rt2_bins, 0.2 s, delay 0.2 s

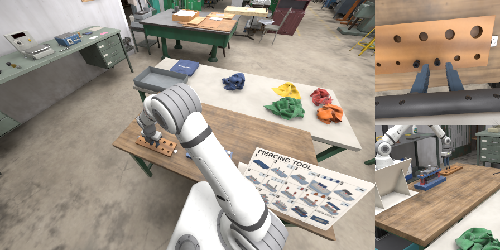R 268 538 70, 0 -1 -100, 5 -100 1, 29. Base. Camera -8 182 766, 56 26 -79, 42 -91 0

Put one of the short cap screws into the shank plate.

0 128 128 117 128 128 128 188 128 128 128
